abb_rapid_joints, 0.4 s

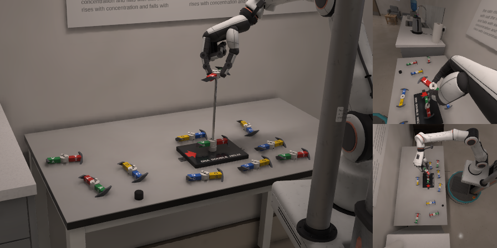R joints -8 30 75 16 97 -95, 594 257 294, -39 14 -91, 31 95 2, 10, tips 22 45 176, 22 88 178, 9 64 89, -14 61 79, -31 59 72. Torso joints 492. Camera -1015 623 794, 91 -16 -38, -16 -99 3
MoveAbsJ [-8.0,29.6,75.4,15.6,96.9,-95.2], vmax, fine, tool0;
g_MoveTo 9.7;
Set_thumb [21.9,45.1,176.3];
Set_index [22.0,87.9,177.7];
Set_middle [9.3,64.2,89.1];
Set_ring [-14.5,61.3,79.2];
Set_little [-31.1,59.3,72.0];
Set_torso [491.9];

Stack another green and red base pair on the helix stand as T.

MoveAbsJ [-8.1,29.8,76.1,16.1,96.0,-95.5], vmax, fine, tool0;
g_MoveTo 0.0;
Set_thumb [22.5,51.1,174.9];
Set_index [22.8,81.7,176.0];
Set_middle [9.2,63.8,89.3];
Set_ring [-14.7,61.6,78.8];
Set_little [-30.9,59.2,72.0];
